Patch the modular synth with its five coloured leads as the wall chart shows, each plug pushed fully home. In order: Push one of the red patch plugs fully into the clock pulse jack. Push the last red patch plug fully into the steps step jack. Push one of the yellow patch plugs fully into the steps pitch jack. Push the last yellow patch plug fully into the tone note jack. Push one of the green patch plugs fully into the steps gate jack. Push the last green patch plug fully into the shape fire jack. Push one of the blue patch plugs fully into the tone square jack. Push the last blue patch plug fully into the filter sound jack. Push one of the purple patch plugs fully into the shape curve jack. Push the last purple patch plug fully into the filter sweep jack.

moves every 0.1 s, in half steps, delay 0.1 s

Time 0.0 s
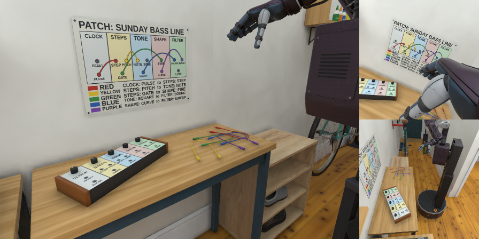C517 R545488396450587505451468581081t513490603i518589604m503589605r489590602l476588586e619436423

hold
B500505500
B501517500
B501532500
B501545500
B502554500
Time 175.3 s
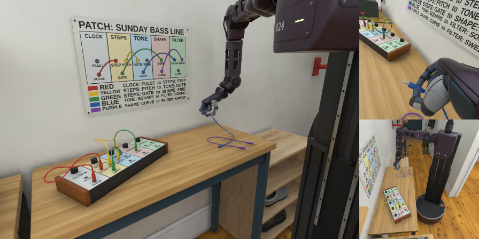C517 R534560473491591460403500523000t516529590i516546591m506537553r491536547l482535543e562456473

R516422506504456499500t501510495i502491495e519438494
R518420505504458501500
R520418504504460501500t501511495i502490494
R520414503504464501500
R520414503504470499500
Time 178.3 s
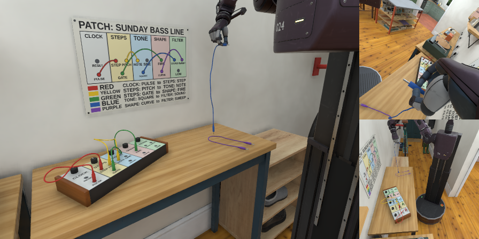C517 R547487474514598487430500428000t516528591i516546592m506537553r491536547l482535542e567403449

hold
hold
hold
hold
hold
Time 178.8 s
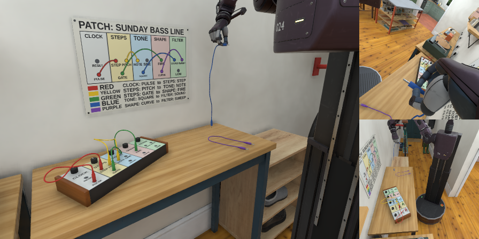C517 R547487474514598487430500428000t516528591i516546592m506537553r491536547l482535542e567403449

hold
hold
hold
hold
hold
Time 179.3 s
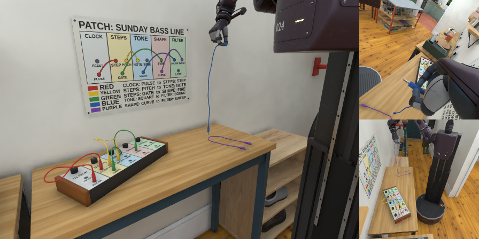C517 R547487474514598487430500428000t516528591i516546592m506537553r491536547l482535542e567403449

hold
hold
hold
hold
hold
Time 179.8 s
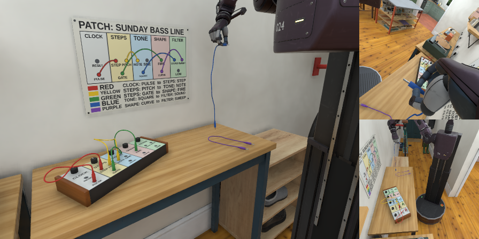C517 R547487474514598487430500428000t516528591i516546592m506537553r491536547l482535542e567403449

hold
hold
hold
hold
hold
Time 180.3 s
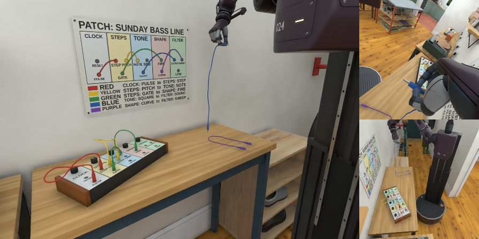C517 R547487474514598487430500428000t516528591i516546592m506537553r491536547l482535542e567403449

hold
hold
hold
hold
hold
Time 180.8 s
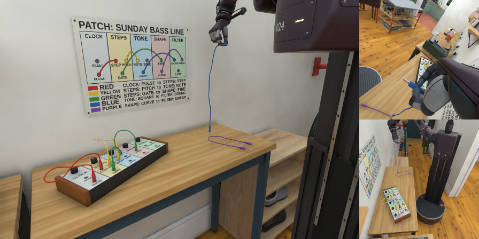C517 R547487474514598487430500428000t516528591i516546592m506537553r491536547l482535542e567403449

hold
hold
hold
hold
hold
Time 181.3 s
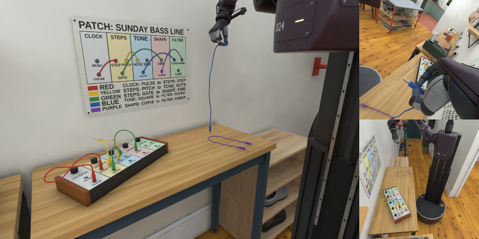C517 R547487474514598487430500428000t516528591i516546592m506537553r491536547l482535542e567403449

hold
hold
hold
hold
hold
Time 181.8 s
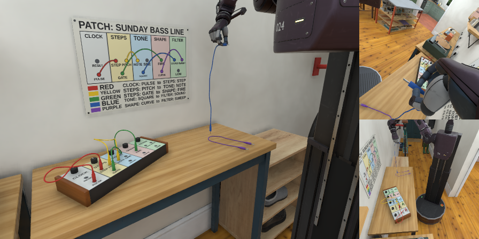C517 R547487474514598487430500428000t516528591i516546592m506537553r491536547l482535542e567403449

hold
hold
Rt500505497
hold
hold
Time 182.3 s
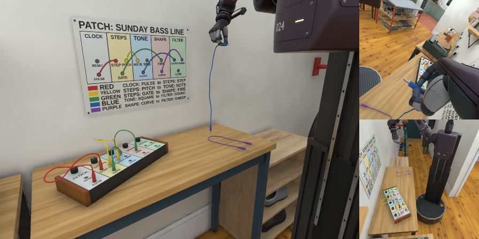C517 R547487474514598487430500428000t516529590i516546592m506537553r491536547l482535542e567403449

hold
hold
hold
hold
hold
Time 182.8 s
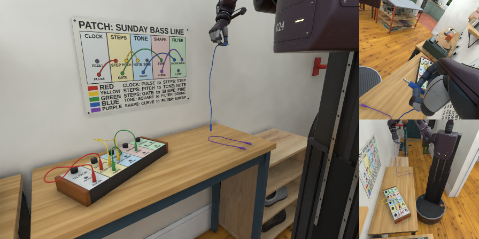C517 R547487474514598487430500428000t516529590i516546591m506537553r491536547l482535542e567403449

hold
hold
hold
hold
hold
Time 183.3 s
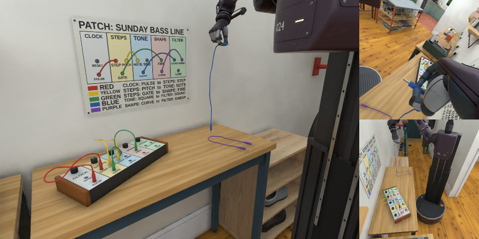C517 R547487474514598487430500428000t516529590i516546591m506537553r491536547l482535542e567403449

hold
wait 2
R496498487501494502500
R490498474502486501500
R484496453504474505500
R479496435504466507500e510482476
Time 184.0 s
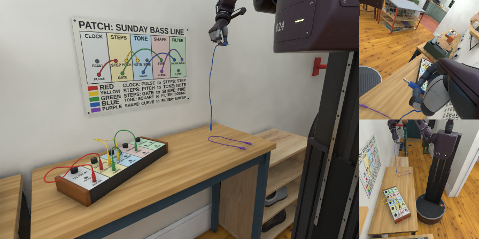C517 R546487471514598489435500424000t516529590i516546591m506537553r491536547l482535542e567401447

R476496426505462509500e565498487
R476498426505464509500t499506498i501494497e596516501
R475500424508464512500t500507497i502493496e594526508
R474504418507466517500t500508496i502492495e569526507
R471514415507472523500t501509496i502491494e562532511
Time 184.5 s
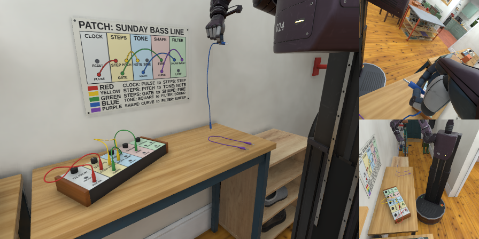C517 R541487455509600496460500408000t516529590i516546592m506537553r491536547l482535542e582403445

R466526414508482527500t501511495i500489493e564548519
R461540426509488531500e551562533
R456552442508492533500i502490494e519558542
R446564460505492532500e486552552
R441570471504492528500
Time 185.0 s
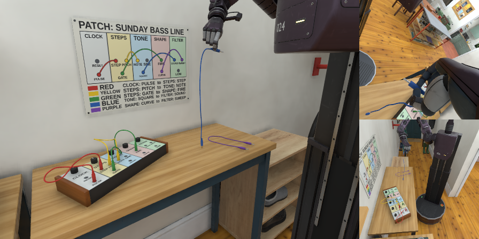C517 R530497436482598505476500403000t516529590i516545592m506537553r491536547l482535542e592416453

R437574479506492527500
R439574483505492525500
R440574480505492525500
R439574478505494525500
R439574476505496525500
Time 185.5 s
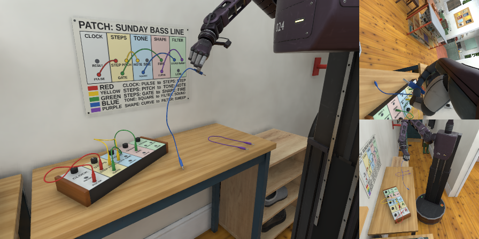C517 R513515431460591506483500401000t515529590i517545592m506537553r491536547l482535542e578432467

R440574472505496524500
R440574468505498524500
R441574463505498525500
R442572461505498525500
R442570459505500524500
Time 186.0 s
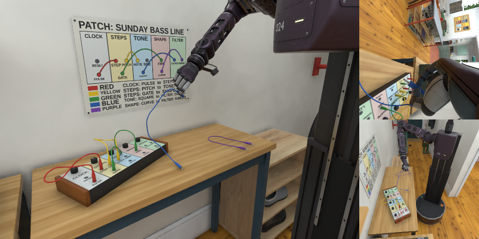C517 R498531424442581508486500401000t515529590i517545592m506537553r491536547l482535542e564449473

R441570457503500524500
R440570459505500524500
R436566461505500524500
R435564463505500524500
R430560469505500524500
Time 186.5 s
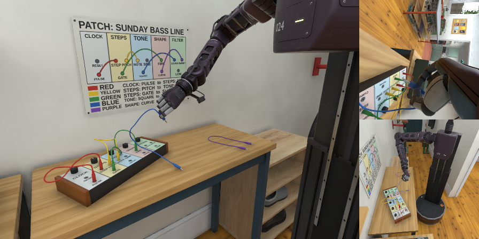C517 R482547414426566509487500401000t515529591i517545592m506537553r491536547l482535542e550474471

R424556475505500524500e459582462
R422554484505500524500e465576458
R422552490504500522500e468572455
R436554496503500518500e470562457
R454554501502500514500
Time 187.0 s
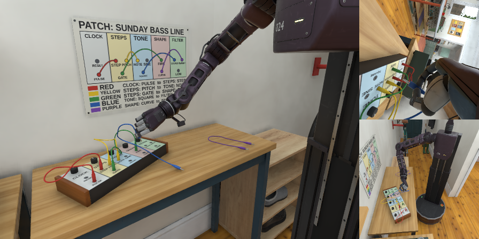C517 R460561408412547510488499401000t515529591i517545592m506537553r491536547l482535542e538497459

R476546503503500510500t502511495i501490493
R490534501504500505500t502510495
R498518499t502507497i500493495
Rt501504498i500495497
R502502499
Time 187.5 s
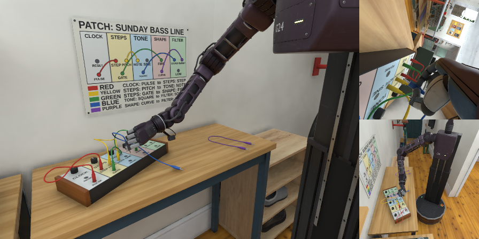C517 R454569408409541511488500401000t516529591i516545592m506537553r491536547l482535542e535502454

hold
Ri501496497
hold
hold
R502498499
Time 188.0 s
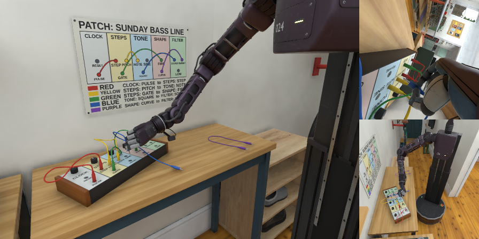C517 R455569408409541511488500401000t516529591i516546591m506537553r491536547l482535542e535502454

hold
R502500499
R502500499
hold
hold
hold
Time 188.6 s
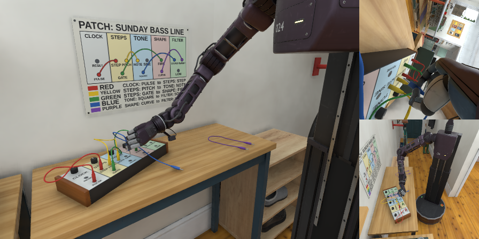C517 R455569409409541511488500401000t516529591i516546591m506537553r491536547l482535542e535502454

hold
hold
R501504498502500501500
R499510498505500503500
R499516496507500504500
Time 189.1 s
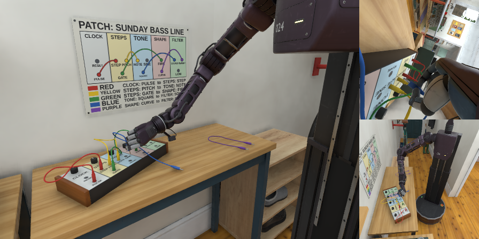C517 R455570409409540512488502401000t516529591i516545591m506537553r491536547l482535542e535503453

R499518496510500505500
R499516498507500504500
R501510498505500503500
hold
hold
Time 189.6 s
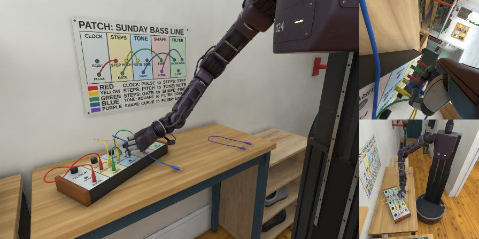C517 R454574409408537513488507401000t516529591i516545591m506537553r491536547l482535542e535506451

hold
R499502498
R498504501
R498506501
R499506498
R501508498
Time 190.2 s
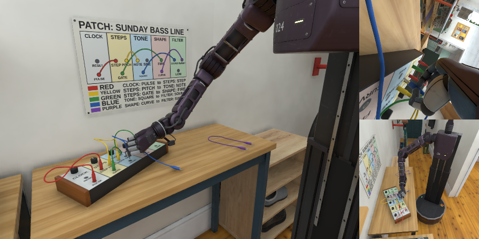C517 R454575409408537514488506401000t516528591i516546591m506537553r491536547l482535542e534506451

R501508498
R501508498
R501508498
R505506496
R509502495t500506497i501495498
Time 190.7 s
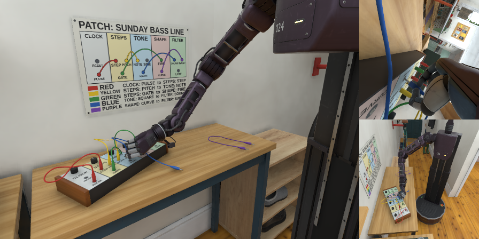C517 R454577409408537514488506401001t516528591i516546591m506537553r491536547l482535542e533507449

R509502495t501507496i501494497
Rt501508496i501493496
Rt501509495i501492495
Rt502510495i502491495
Rt501511495i502490494
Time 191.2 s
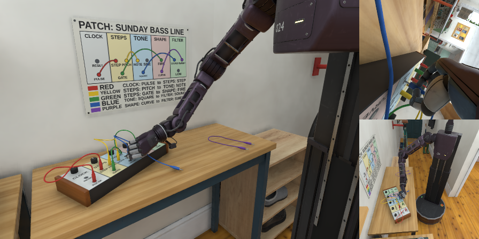C517 R455577408408537514488507401000t516529590i516546592m506537553r491536547l482535542e534507450

Rt503518490i504484489r500500501l500500501
R502500499t504525482i506478481
R502502501i506477480
R502506499t504524483i506478481r500500499
R500512500t503522485i505480484l500500499
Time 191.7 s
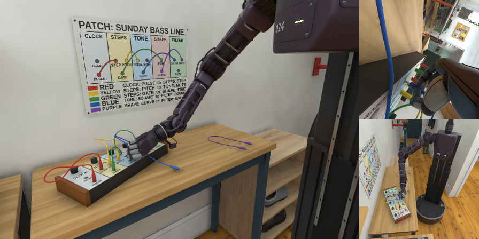C517 R455577409408537513488506401000t516529591i516546592m506537553r491536548l481535543e534507450

R500514500t504524482i506478481
R500514500t504526480i506476479
R502518499
R502520499i507476478
R502524501t506524482
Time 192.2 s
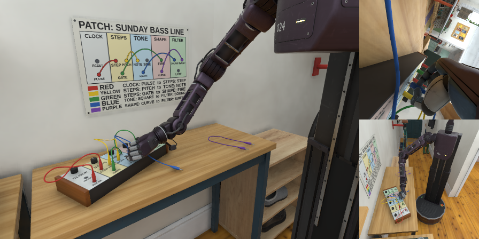C517 R455579408408536513488506401000t514531590i515546592m506537553r491536547l481535542e533508448

R502524501
Rt506524482
R500510500
R499504498
hold
